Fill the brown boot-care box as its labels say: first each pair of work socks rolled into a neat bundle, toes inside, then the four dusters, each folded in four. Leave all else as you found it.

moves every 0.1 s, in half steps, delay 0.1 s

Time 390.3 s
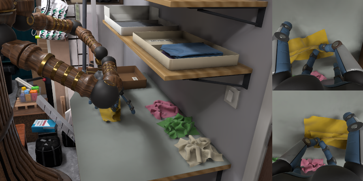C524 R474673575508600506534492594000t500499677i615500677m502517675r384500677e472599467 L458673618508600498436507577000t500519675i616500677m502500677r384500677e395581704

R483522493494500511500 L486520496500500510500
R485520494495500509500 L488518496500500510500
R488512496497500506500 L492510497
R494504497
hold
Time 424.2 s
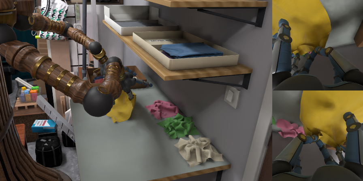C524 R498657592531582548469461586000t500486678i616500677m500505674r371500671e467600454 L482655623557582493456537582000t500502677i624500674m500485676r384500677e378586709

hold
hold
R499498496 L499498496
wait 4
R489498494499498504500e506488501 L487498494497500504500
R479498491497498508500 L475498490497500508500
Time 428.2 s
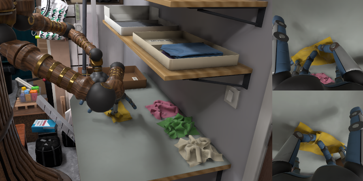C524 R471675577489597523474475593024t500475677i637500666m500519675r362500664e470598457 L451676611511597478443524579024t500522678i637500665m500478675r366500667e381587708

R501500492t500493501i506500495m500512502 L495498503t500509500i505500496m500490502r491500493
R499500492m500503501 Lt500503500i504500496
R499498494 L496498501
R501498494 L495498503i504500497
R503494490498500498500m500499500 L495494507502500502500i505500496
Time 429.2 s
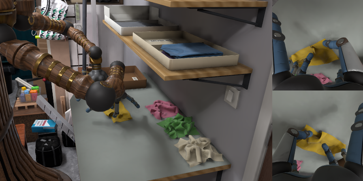C524 R473673572491598520474479594055t500463679i645500658m500537679r354500657e470595455 L448673616509598481443521579055t500537679i644500660m500463679r355500658e379584710

R511470479493504493500e511468496 L496470512510504503500
R511472477493504493500 L498470512508504503500
R514474476493506493500 L505472509508504503500
R520478473493508493500 L509474505510504503500
R523480469495510493500 L514476504510504503500
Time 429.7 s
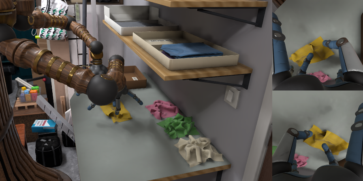C524 R478666566498599514478486597054t500463679i645500658m500537679r354500657e472588452 L448666619505599489445512583055t500537679i644500660m500463679r355500658e384575710

R521480471495508493500 L516478504508504503500
R511486481497504495500 L508486501
L500494500502502500500
hold
hold
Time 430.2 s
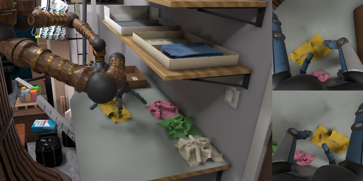C524 R482663561503599511482490598054t500463679i645500658m500537679r354500657e472584449 L451662621503600493448507585055t500537679i644500660m500463679r355500658e390570709

R503500492501504496500 L508500489502500500500
R509500483503510494500 L519502479502502500500
R510500477505510493500 L524502473502504500500
R509498477503510490500 L524504475504504501500
R512498475503512490500e489498476 L522506475504504501500
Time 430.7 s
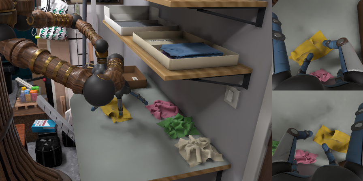C524 R484663558508599513488488599054t500463679i645500658m500537679r354500657e470585446 L455663617503600495449506586055t500537679i644500660m500463679r355500658e396571706

R512500475503512490500e488498472 L524508475504504501500
R512500475506512489500 L527510472504504501500
R512500475506512489500 L527512470502504500500
R514500472504514488500 L527512470502504500500
R514498472504514488500 L528514472504504501500e548504465
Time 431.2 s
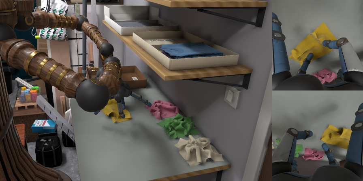C524 R488663551520597515499485599054t500463679i645500658m500537679r354500657e466586437 L463666609501600498453503588055t500537679i644500660m500463679r355500658e408573698

R514498472506514489500 L528516472504504501500
R514500474506514489500 L528516472502504500500
R512500475504512488500 L527518472
R512500475504512488500 L527522472
R509500479503512490500 L522524477
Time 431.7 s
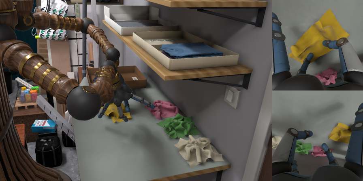C524 R493663544532593516509480597054t500463679i645500658m500537679r354500657e460589429 L471671601500600500455500589055t500537679i644500660m500463679r355500658e419575689

R509498481503510492500 L517524484
R509498483503510492500 L507526491
R509500483503510492500 L501526496e505512491
R503500490 L498526500
L500526502
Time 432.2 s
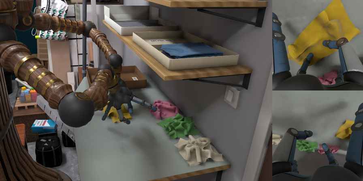C524 R496663538540590516517475595054t500463679i645500658m500537679r354500657e455592424 L475679598500600500455500589055t500537679i644500660m500463679r355500658e422580684

R498498500500500498500 L498518502
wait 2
L498502500
Lm501501500
hold
R498498502
R497498504
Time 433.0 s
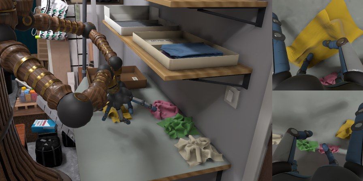C524 R496663538541590516517475595054t500463679i645500658m500537679r354500657e454592424 L475681598500600500455500589054t500537679i644500660m500463679r355500658e422582684

Lt500500501
hold
R500500500 Lm500501501
hold
R498498500
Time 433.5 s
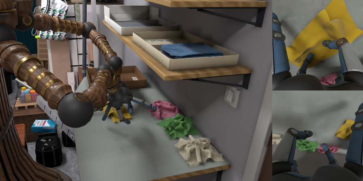C524 R496663539541590516517475595054t500463679i645500658m500537679r354500657e454593424 L475681598500600500455500589054t500536679i644500660m500463679r355500658e422582684

Lt500494500i502500498m500505500
Lm500506500
Lt500494499
Lt500494499m500506499
Lt500494500m500506500
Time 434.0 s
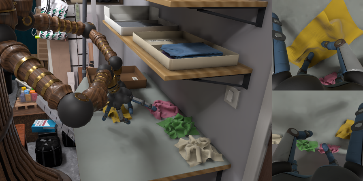C524 R496663539541590516517475595054t500463679i645500658m500537679r354500657e454593424 L475681598500600500455500589044t500531679i643500661m500468679r355500658e422582684

Lm500506500
Lt500495500m500505500
Lt500494500m500506500
Lt500494500m500506500
Lt500494500m500506500
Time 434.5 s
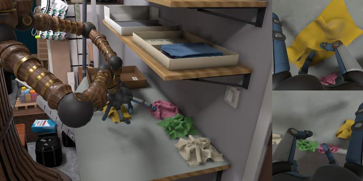C524 R496663539541590516517475595054t500463679i645500658m500537679r354500657e454593424 L475681598500600500455500589029t500524679i643500661m500475679r355500658e422582684

Lt500494499m500506499
Lt500494499m500506499
Lt500494500m500506500
Lt500495500m500505500
Lt500495500m500505500
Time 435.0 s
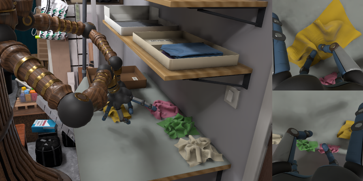C524 R496663539541590516517475595054t500463679i645500658m500537679r354500657e454593424 L475681598500600500455500589013t500515679i643500661m500483679r355500658e422582684

Lt500494500m500506500
Lt500495500m500506500
Lt500495500m500506500
Lt500494499m500501499
Lt500493500
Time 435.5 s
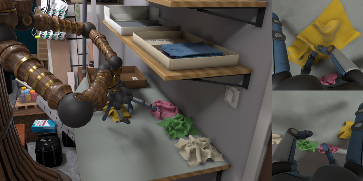C524 R496663538541590516517475595054t500463679i645500658m500537679r354500657e454593424 L475681598501600500455501589002t500510680i643500661m500488680r355500658e422582684

Lt500488493i502500498m500518490r501500501
Lt500479485i498500501m500534478r505500504
Lt500472476i494500504m500546464r509500507
Lt500470477i493500506m500544465r509500507
Li495500504r508500506
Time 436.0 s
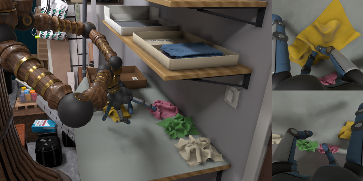C524 R496663539541590516517475595054t500463679i645500658m500537679r354500657e454593424 L475681598500600500455500589000t500508680i635500667m500489679r361500663e422582684

Li497500502r508500506
Li497500502r508500505
Li497500502r508500505
Li497500502r508500505
Lr508500505
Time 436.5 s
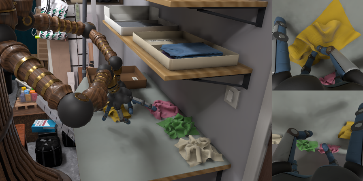C524 R496663539541590516517475595054t500463679i645500658m500537679r354500657e454593424 L475681598500600500455500589000t500508680i630500670m500489679r373500671e422582684

hold
hold
L496492499
L494482499
L494472499
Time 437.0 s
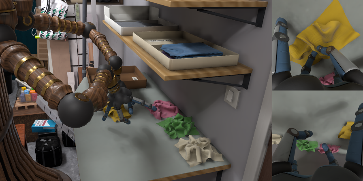C524 R496663539541590516517475595054t500463679i645500658m500537679r354500657e454593424 L474680598500600500455500589000t500508680i628500672m500489679r379500676e422581684

L492468501
L488466500500500498500
L486466498501500496500
L482468495501500494500e501478504
Re506494503 L481472495
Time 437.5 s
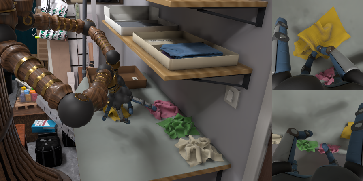C524 R496663539541590516517475595054t500463679i645500658m500537679r354500657e454593424 L472671598503600500455501589000t500508680i628500672m500489679r379500676e421578686

L480474497503500496500
L482478497
L488488498
hold
hold
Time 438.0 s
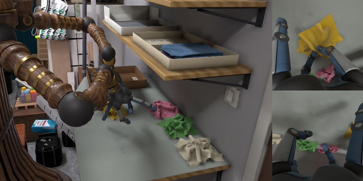C524 R496663539541590516517475595054t500463679i645500658m500537679r354500657e455592424 L468666597505600501455501589000t500508680i628500672m500489679r379500676e421573688

hold
hold
hold
L498498502
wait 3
L492484499500500498500
L484466500499500494500
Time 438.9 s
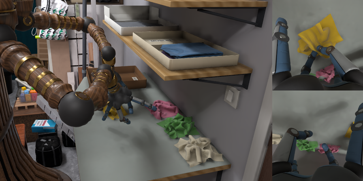C524 R496663539541590516517475595054t500463679i645500658m500537679r354500657e455592424 L468666597505600501455501589000t500508680i628500672m500489679r379500676e421573688

L480458499499500494500
L480456501501500494500
L480452501501500494500
L482448501501500494500e492468513
L481446505501500496500e490466515
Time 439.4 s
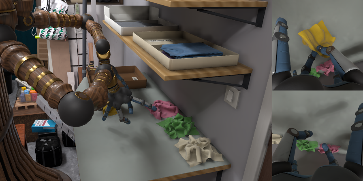C524 R496663539541590516517475595054t500463679i645500658m500537679r354500657e455592424 L464655597511599501455504589000t500508680i628500672m500489679r379500676e418568692

L481448507499500496500e486470514
L482452509
L484454512500500498500
L484458512500500498500
L487464508
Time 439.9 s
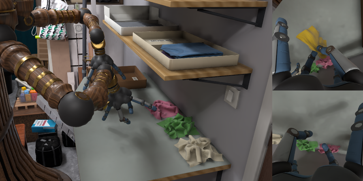C524 R496663539541590516517475595054t500463679i645500658m500537679r354500657e455592424 L460641599515599501456506589000t500508680i628500672m500489679r379500676e414559696

L493480505
L498494502
L498500500500500500500
hold
hold
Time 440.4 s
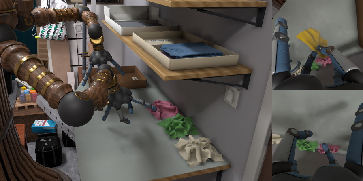C524 R496663539541590516517475595054t500463679i645500658m500537679r354500657e455592424 L458637601515599501456506589000t500508680i628500672m500489679r379500676e412557697

hold
hold
hold
hold
hold
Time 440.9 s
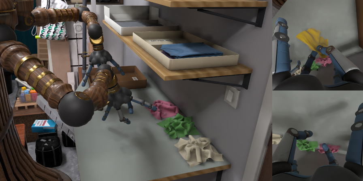C524 R496663539541590516517475595054t500463679i645500658m500537679r354500657e455592424 L458637601515599501456506589000t500508680i628500672m500489679r379500676e412557697

hold
hold
hold
hold
hold
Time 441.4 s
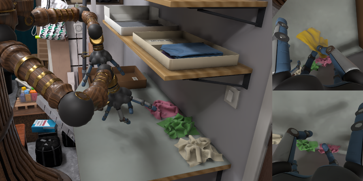C524 R496663539541590516517475595054t500463679i645500658m500537679r354500657e455592424 L458637601515599501456506589000t500508680i628500672m500489679r379500676e412557697

hold
hold
hold
hold
hold
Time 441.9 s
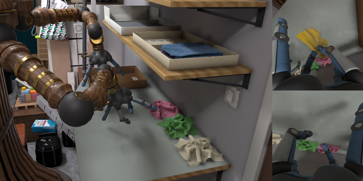C524 R496663539541590516517475595054t500463679i645500658m500537679r354500657e455592424 L458637601515599501456506589000t500508680i628500672m500489679r379500676e412557697

hold
L501494522499492494500
L502492543496484487500
L502490551496480483500e442500538
L502492553496480483500
L504492553496478483500
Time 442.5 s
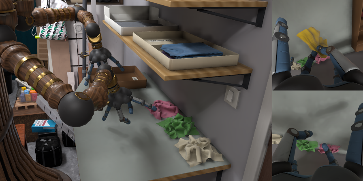C524 R496663539541590516517475595054t500463679i645500658m500537679r354500657e455592424 L459635610525597501446513583000t500508680i628500672m500489679r379500676e403557703

L506492554496478483500
L507492558496478483500
L509494562496478483500
L509494564497476481500e430516524
L510494568495474481500e426520519
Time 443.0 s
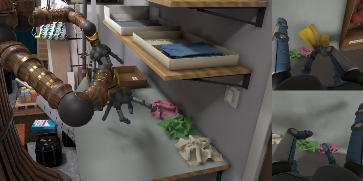C524 R496663539541590516517475595054t500463679i645500658m500537679r354500657e455592424 L463633626539592504433526569000t500508680i628500672m501489680r379500676e384561712

L511496572495474481500e422524519
L513500575495476481500
L514500579493478479500t500470478
L517498586491478478500
L519500590489480480500e409538500
